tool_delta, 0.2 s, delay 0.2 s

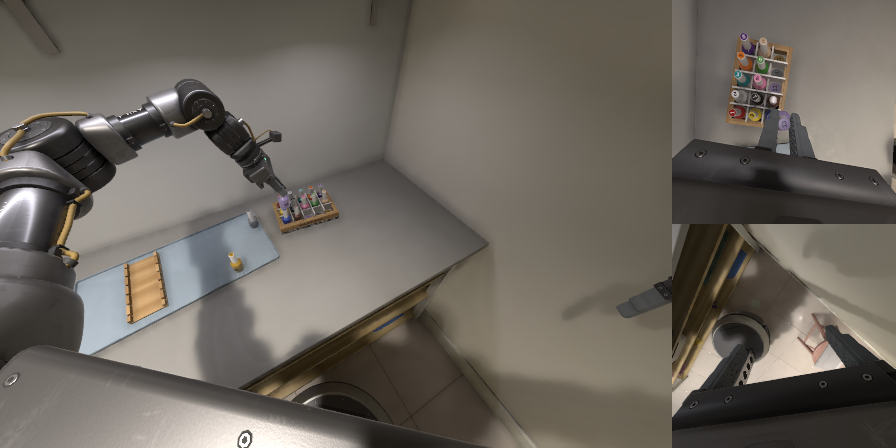R 565 387 140, 0 100 0, 98 0 -18, 110. L -163 430 531, 42 90 14, 32 0 -95, 15. Base. Head 10 48. Camera 615, 0 74 67, 100 0 0

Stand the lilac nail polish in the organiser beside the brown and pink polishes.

R500500500 L554478540494500514485 B500500500 E500500
